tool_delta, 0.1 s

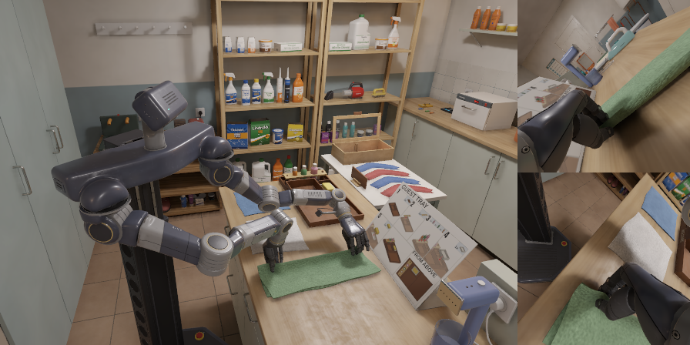R 53 894 986, 9 94 -32, -25 33 91, 0, tips 14 34 124, 21 49 125, 3 49 126, -12 47 122, -28 49 109. L 392 896 1081, 20 91 -36, -21 40 89, 2, tips 17 -31 124, 21 -48 125, 3 -47 125, -13 -47 122, -27 -85 110. Base. Camera 927, 0 45 90, 100 -1 0

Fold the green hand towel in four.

R501508506501500500499t502511495i500503499m500507499r499514501l499513501 L498508504501500500498t499487495i500495499m500491499r500488500l500510500 B500500500
